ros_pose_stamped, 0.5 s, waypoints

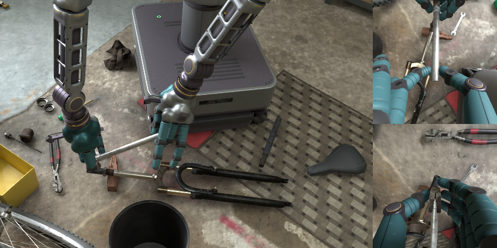R 456 -501 131, -1 11 -99, -100 -8 0, 25, tips 0 -26 232, 37 20 234, 0 27 235, -37 21 234. L 447 -256 217, 2 -37 -93, -100 -5 0, 14, tips 0 24 231, 37 -137 228, 0 -19 234, -37 -124 232. Camera 1372 -420 1402, -62 18 -76, 20 98 7
right_pose: {position: {x: 0.4563, y: -0.5011, z: 0.1313}, orientation: {x: -0.734, y: 0.677, z: 0.039, w: 0.036}}
right_gripper: {position: 0.0250}
right_thumb: {thumb_x: 0.0000, thumb_y: -0.0261, thumb_z: 0.2321}
right_index: {index_x: 0.0368, index_y: 0.0202, index_z: 0.2343}
right_middle: {middle_x: 0.0000, middle_y: 0.0272, middle_z: 0.2347}
right_ring: {ring_x: -0.0368, ring_y: 0.0214, ring_z: 0.2342}
left_pose: {position: {x: 0.4469, y: -0.2560, z: 0.2170}, orientation: {x: 0.713, y: -0.676, z: 0.138, w: 0.128}}
left_gripper: {position: 0.0139}
left_thumb: {thumb_x: 0.0000, thumb_y: 0.0235, thumb_z: 0.2308}
left_index: {index_x: 0.0368, index_y: -0.1366, index_z: 0.2277}
left_middle: {middle_x: 0.0000, middle_y: -0.0187, middle_z: 0.2339}
left_ring: {ring_x: -0.0368, ring_y: -0.1240, ring_z: 0.2318}

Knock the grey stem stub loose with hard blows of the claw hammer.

right_pose: {position: {x: 0.4569, y: -0.5024, z: 0.1359}, orientation: {x: -0.734, y: 0.677, z: 0.037, w: 0.034}}
right_gripper: {position: 0.0056}
right_thumb: {thumb_x: 0.0000, thumb_y: -0.0083, thumb_z: 0.2261}
right_index: {index_x: 0.0369, index_y: 0.0130, index_z: 0.2311}
right_middle: {middle_x: 0.0000, middle_y: 0.0126, middle_z: 0.2315}
right_ring: {ring_x: -0.0369, ring_y: 0.0143, ring_z: 0.2321}
left_pose: {position: {x: 0.4471, y: -0.2561, z: 0.2173}, orientation: {x: 0.712, y: -0.676, z: 0.139, w: 0.129}}
left_gripper: {position: 0.0002}
left_thumb: {thumb_x: 0.0000, thumb_y: 0.0058, thumb_z: 0.2237}
left_index: {index_x: 0.0369, index_y: -0.1423, index_z: 0.2238}
left_middle: {middle_x: 0.0000, middle_y: 0.0089, middle_z: 0.2210}
left_ring: {ring_x: -0.0369, ring_y: -0.1239, ring_z: 0.2318}
